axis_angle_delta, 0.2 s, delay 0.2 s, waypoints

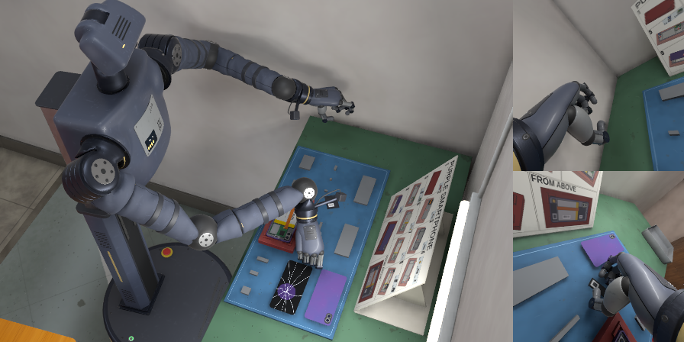R 579 -54 19, 0 0 -100, 38 -93 0, 13, tips 18 27 107, 18 67 108, 7 43 74, -10 40 66, -21 39 60. L 568 396 150, 42 15 -89, -87 -22 -45, 23, tips 16 -20 106, 17 -73 108, 7 -43 74, -10 -40 66, -21 -39 59. Camera 719 -955 1548, -20 60 -78, 96 26 -5

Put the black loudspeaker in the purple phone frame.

right position: 0.1 0.0 -1.7; rotation: 0.63 -0.26 0.73 0.3; gripper: 1.3; thumb: 0.0 0.1 0.0; index: 0.0 -0.1 0.0; middle: 0.0 0.0 -0.1; ring: 0.0 0.0 0.0; little: 0.0 0.0 0.0
left position: 0.0 0.0 0.0; gripper: 2.2; thumb: 0.0 0.0 0.0; middle: 0.0 0.0 0.0; ring: 0.0 -0.1 -0.1; little: 0.0 0.0 0.0
